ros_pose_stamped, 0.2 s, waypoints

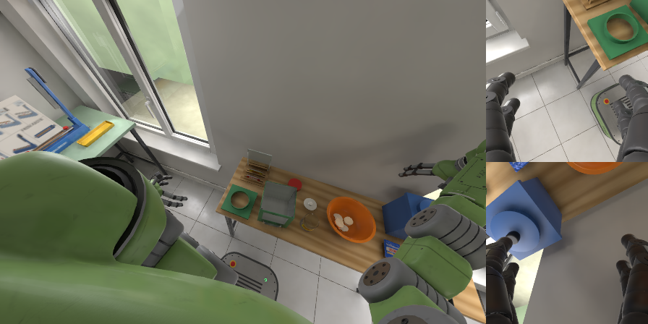R 633 -514 313, 18 -10 -98, 47 89 0, 126, tips 18 -74 147, 18 74 147, -18 74 147, -18 -74 147. L 279 438 189, 53 -27 -80, -45 -89 1, 125, tips 18 71 147, 18 -71 147, -18 -71 147, -18 71 147. Base. Head 22 55. Camera 99 26 870, 54 22 -82, 38 -93 0
right_pose: {position: {x: 0.6332, y: -0.5139, z: 0.3129}, orientation: {x: 0.238, y: 0.966, z: -0.025, w: 0.102}}
right_gripper: {position: 0.1261}
right_thumb: {thumb_x: 0.0184, thumb_y: -0.0739, thumb_z: 0.1467}
right_index: {index_x: 0.0184, index_y: 0.0737, index_z: 0.1467}
right_middle: {middle_x: -0.0184, middle_y: 0.0737, middle_z: 0.1467}
right_ring: {ring_x: -0.0184, ring_y: -0.0737, ring_z: 0.1467}
left_pose: {position: {x: 0.2795, y: 0.4385, z: 0.1891}, orientation: {x: 0.924, y: -0.219, z: 0.305, w: 0.076}}
left_gripper: {position: 0.1253}
left_thumb: {thumb_x: 0.0184, thumb_y: 0.0707, thumb_z: 0.1469}
left_index: {index_x: 0.0184, index_y: -0.0706, index_z: 0.1470}
left_middle: {middle_x: -0.0184, middle_y: -0.0706, middle_z: 0.1470}
left_ring: {ring_x: -0.0184, ring_y: 0.0706, ring_z: 0.1469}
base: {forward: 0.0000, left: 0.0000, turn_left: 0.000}
head: {pan: 0.387, tilt: 0.953}

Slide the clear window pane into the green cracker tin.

right_pose: {position: {x: 0.6337, y: -0.5134, z: 0.3129}, orientation: {x: 0.238, y: 0.966, z: -0.026, w: 0.101}}
right_ring: {ring_x: -0.0184, ring_y: -0.0736, ring_z: 0.1467}
left_pose: {position: {x: 0.3271, y: 0.4247, z: 0.1867}, orientation: {x: 0.912, y: -0.269, z: 0.298, w: 0.088}}
left_gripper: {position: 0.1054}
left_thumb: {thumb_x: 0.0184, thumb_y: 0.0600, thumb_z: 0.1468}
left_index: {index_x: 0.0184, index_y: -0.0590, index_z: 0.1469}
left_middle: {middle_x: -0.0184, middle_y: -0.0590, middle_z: 0.1469}
left_ring: {ring_x: -0.0184, ring_y: 0.0590, ring_z: 0.1469}
base: {forward: -0.0001, left: -0.0002, turn_left: 0.000}
